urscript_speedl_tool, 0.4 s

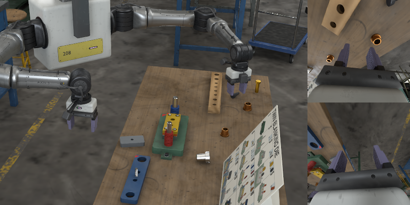R -227 866 1379, 0 100 0, -99 0 17, 72. L 377 897 1737, 0 100 0, 93 0 36, 47. Base. Camera 1003, 1 49 87, 100 -3 0

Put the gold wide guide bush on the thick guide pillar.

speedl(in_tool([0.000, 0.000, 0.000, 0.00, 0.00, 0.00]), a=5) # right
rq_move(60) # right
speedl(in_tool([0.000, -0.001, 0.001, 0.00, 0.00, 0.00]), a=5) # left
rq_move(128) # left
set_base([0.077, 0.087, -0.007])
